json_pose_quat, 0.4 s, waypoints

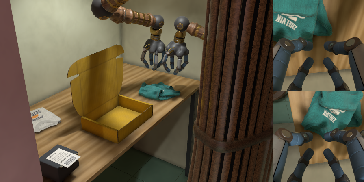R 498 -89 172, 19 0 -98, 94 -30 18, 42, tips 0 -31 179, 31 0 179, 0 31 179, -30 0 179. L 647 -31 157, 16 -1 -99, 29 96 3, 41, tips 0 30 179, 30 0 179, 0 -30 178, -30 0 179. Base. Camera -875 864 829, 80 -41 -43, -46 -89 -1
{"right": {"position": [0.498, -0.089, 0.172], "rotation": [0.056, 0.801, 0.591, 0.076], "gripper": 0.042, "thumb": [0.000, -0.031, 0.179], "index": [0.031, 0.000, 0.179], "middle": [0.000, 0.031, 0.179], "ring": [-0.030, 0.000, 0.179]}, "left": {"position": [0.647, -0.031, 0.157], "rotation": [0.080, 0.149, 0.986, 0.006], "gripper": 0.041, "thumb": [0.000, 0.030, 0.179], "index": [0.030, 0.000, 0.179], "middle": [0.000, -0.030, 0.178], "ring": [-0.030, 0.000, 0.179]}, "base": [0.000, 0.000, 0.000]}

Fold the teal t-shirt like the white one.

{"right": {"position": [0.484, -0.103, 0.066], "rotation": [0.015, 0.805, 0.593, 0.021], "gripper": 0.045, "thumb": [0.000, -0.033, 0.179], "index": [0.033, 0.000, 0.179], "middle": [0.000, 0.033, 0.179], "ring": [-0.033, 0.000, 0.179]}, "left": {"position": [0.640, -0.087, 0.065], "rotation": [0.023, 0.149, 0.989, 0.002], "gripper": 0.046, "thumb": [0.000, 0.032, 0.179], "index": [0.033, 0.000, 0.179], "middle": [0.000, -0.033, 0.178], "ring": [-0.033, 0.000, 0.179]}}
